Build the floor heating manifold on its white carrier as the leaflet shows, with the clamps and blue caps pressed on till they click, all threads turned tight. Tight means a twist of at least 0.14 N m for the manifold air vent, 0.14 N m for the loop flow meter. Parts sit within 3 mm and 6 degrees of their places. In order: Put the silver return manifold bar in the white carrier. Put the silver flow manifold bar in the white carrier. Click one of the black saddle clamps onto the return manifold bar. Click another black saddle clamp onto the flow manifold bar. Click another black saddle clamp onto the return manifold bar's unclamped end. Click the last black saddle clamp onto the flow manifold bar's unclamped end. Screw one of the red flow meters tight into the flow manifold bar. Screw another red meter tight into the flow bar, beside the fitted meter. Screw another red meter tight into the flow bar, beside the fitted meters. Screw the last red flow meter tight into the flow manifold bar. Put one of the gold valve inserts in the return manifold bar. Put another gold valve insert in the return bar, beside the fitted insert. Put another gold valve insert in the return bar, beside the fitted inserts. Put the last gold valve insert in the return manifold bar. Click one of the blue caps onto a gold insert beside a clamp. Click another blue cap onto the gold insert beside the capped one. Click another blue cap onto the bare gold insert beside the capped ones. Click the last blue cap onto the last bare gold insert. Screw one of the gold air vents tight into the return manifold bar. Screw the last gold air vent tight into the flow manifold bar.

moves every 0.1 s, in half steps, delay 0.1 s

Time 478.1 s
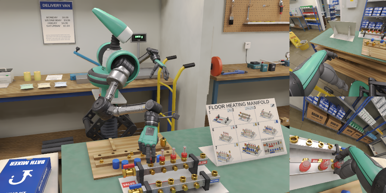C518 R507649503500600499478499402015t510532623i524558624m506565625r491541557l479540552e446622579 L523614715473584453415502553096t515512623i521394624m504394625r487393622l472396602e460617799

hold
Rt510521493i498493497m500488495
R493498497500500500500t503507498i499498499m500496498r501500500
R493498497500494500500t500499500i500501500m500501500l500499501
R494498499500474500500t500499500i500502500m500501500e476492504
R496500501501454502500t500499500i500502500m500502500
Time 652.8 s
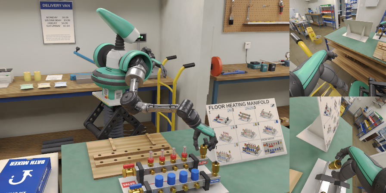C518 R566645521499600498593501536041t515518624i524575625m506575625r490540566l479539559e491607569 L521614729487584448404503529096t515512623i521394624m504394625r487393622l472396602e439618794

R499498503502438499500
R498498501501466502500
R498498501501486502500
hold
hold
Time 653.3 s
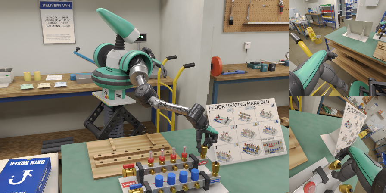C518 R566645521500600499572501570041t515518624i524575625m506575625r490540566l479539559e502600568 L522614729487584448404503529096t515512623i521394624m504394625r487393622l472396602e439618794

hold
R502498499t500504500i500496500m500495500
R503496501500502500500
R501498502500504500500t500504500i500496500m500495500
Rt500503500i500496500m500495500
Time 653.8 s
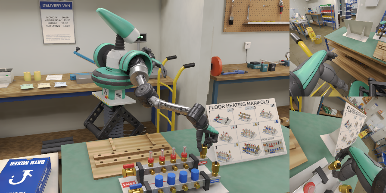C518 R566645521500600499573501569033t515522624i524571625m506570625r490540566l479539559e501600568 L522614729487584448404503529096t515512623i521394624m504394625r487393622l472396602e439618794

R499500498500504500500t500503500i500496500m500495500
R500498500500504500500t500503500i500496500m500495500
R500498500500510500500t500504500i500496500m500499500
R500500500499520498500t500499500i500496500
R500500500499538498500t500501500i500501500m500498499
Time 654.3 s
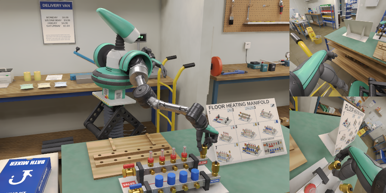C518 R566645521500600499578501562028t515524624i524566625m506567626r490540566l479539559e498602568 L522614729487584448404503529096t515512623i521394624m504394625r487393622l472396602e439618794

R500500500500558500500t501513497i499495498m500492497r500500499l500500499
R499500498500584500500t503524493i498490497m500488495r500500497l501500497e416544518
R500500500500602500500t503526492i498488497m500487495
R498500501499610498500t503528490i498487496m499486494r500500497
R501500502499610498500t504530489i498485495m499484494r500500497l500500498e452548532
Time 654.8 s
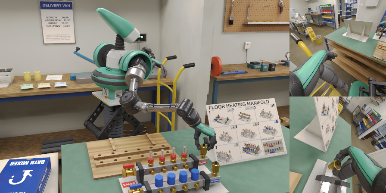C518 R566645521499600499600501492024t514526624i523565625m506565625r490540563l479539557e479613573 L521614729487584448404503529096t515512623i521394624m504394625r487393622l472396602e439617794

R501500502499612498500t504532488i498484494m499483493l500500498
R503500501502612499500r500500497l500500498
R502500499500612500500r500500497l501501498
R502500499500612500500
R502500499498612501500i498485495r500501497l500501498
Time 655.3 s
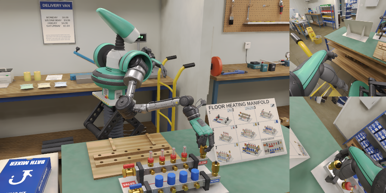C518 R566645521500600500548500412024t514526624i524565625m505565625r491540559l479540553e479620577 L521614729487584448404503529096t515512623i521394624m504394625r487393622l472396602e439618794

R502500499498612501500e574494489
R502498499501614502500
R500498500501610502500t506532488r499501499l500501499e595480492
R500498500499588503500
R500498500499562503500
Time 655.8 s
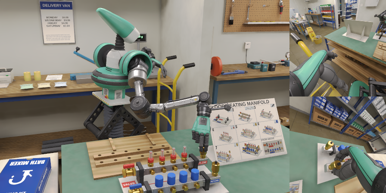C518 R566645521501600499457499410023t514526624i524564625m505565625r490541557l478541552e499618575 L522614729487584448404503529096t515512623i521394624m504394625r487393622l472396602e439617794

R500498500501532502500r500502499
R500498500501512502500
hold
hold
R500498500501498502500t503517496i498492498m500491497
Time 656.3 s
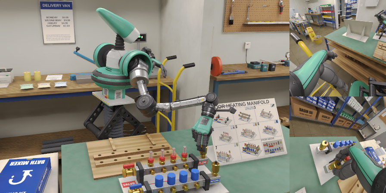C518 R566645521500600499445499417023t514526624i524565625m505565625r490543556l478542551e503617575 L521614729487584448404503529096t515512623i521394624m504394625r487393622l472396602e439617794

R500498500500492500500t499500500i500499500m500499500
R500498500500474500500t500499500i500501500m500501500
R500498500500452500500t500499500i500501500m500502500
R500500500500422500500t500499500i500502500e428510497
R500500500500398500500t500498500i500503500m500502500
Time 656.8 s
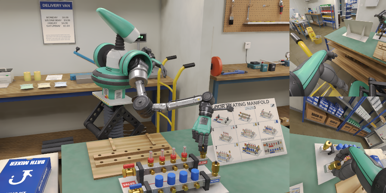C518 R566645521500600499476499403029t514524624i524567625m505568626r490543556l478542551e494618575 L522614729487584448404503529096t515512623i521394624m504394625r487393622l472396602e439617794

R498500501500386500500t500493500i500508500m500508499r500498503l500499502
R497498502500382500500t501494500m501507499r500499503l500498505e415498506
R497500502500382500500t501497500r500498507
R498500501500382500500m501501500r500500504
R500500500502384499500r500500502l500500502
